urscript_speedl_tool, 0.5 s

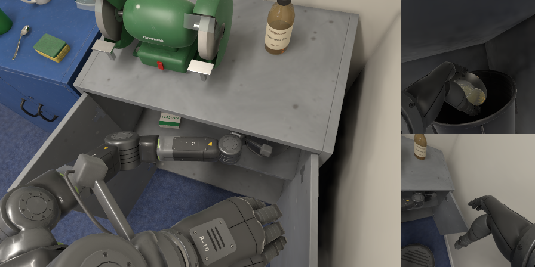R -17 400 29, 0 100 0, 90 0 43, 96, tips 15 -12 123, 21 106 124, 4 106 125, -13 107 122, -28 104 102. L 132 814 431, 61 67 43, -13 61 -78, 96, tips 15 10 122, 21 -104 125, 3 -98 126, -13 -96 121, -27 -97 106. Camera 1081, -11 91 40, 99 13 0

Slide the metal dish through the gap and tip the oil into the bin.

speedl(in_tool([0.000, 0.000, 0.000, 0.00, 0.00, 0.00]), a=5) # right
rq_move(0) # right
set_thumb([0.000, 0.000, 0.000]) # right
set_index([0.000, 0.000, 0.000]) # right
set_middle([0.000, 0.000, 0.000]) # right
set_ring([0.000, 0.000, 0.000]) # right
set_little([0.000, 0.000, 0.000]) # right
speedl(in_tool([-0.006, -0.012, 0.000, 0.14, -0.52, 0.34]), a=5) # left
rq_move(41) # left
set_thumb([0.000, 0.000, 0.000]) # left
set_index([0.000, 0.000, 0.000]) # left
set_middle([0.000, 0.000, 0.000]) # left
set_ring([0.000, 0.000, 0.000]) # left
set_little([0.000, 0.000, 0.000]) # left
